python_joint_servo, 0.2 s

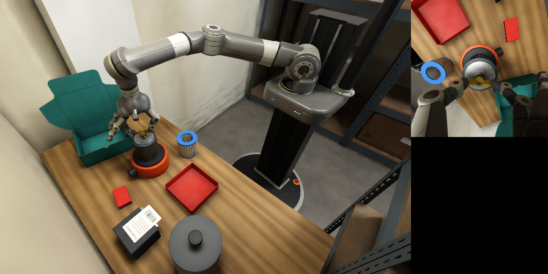R joints 59 81 90 68 136 -114 -107, 688 -279 234, 0 0 -100, 90 -44 0, 45, tips 0 -35 176, 30 120 161, 0 34 178, -30 121 160. Torso joints 838. Base. Camera 884 342 811, -46 -52 -72, -76 65 1
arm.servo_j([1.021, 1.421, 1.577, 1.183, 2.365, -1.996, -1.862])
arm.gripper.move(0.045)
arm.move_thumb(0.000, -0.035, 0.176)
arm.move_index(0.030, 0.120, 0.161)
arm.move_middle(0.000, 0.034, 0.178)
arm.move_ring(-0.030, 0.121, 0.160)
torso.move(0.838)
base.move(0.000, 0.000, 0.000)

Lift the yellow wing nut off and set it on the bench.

arm.servo_j([1.019, 1.459, 1.630, 1.181, 2.339, -2.047, -2.084])
arm.gripper.move(0.030)
arm.move_thumb(0.000, -0.025, 0.174)
arm.move_index(0.030, 0.112, 0.167)
arm.move_middle(0.000, 0.018, 0.174)
arm.move_ring(-0.030, 0.113, 0.166)
torso.move(0.839)
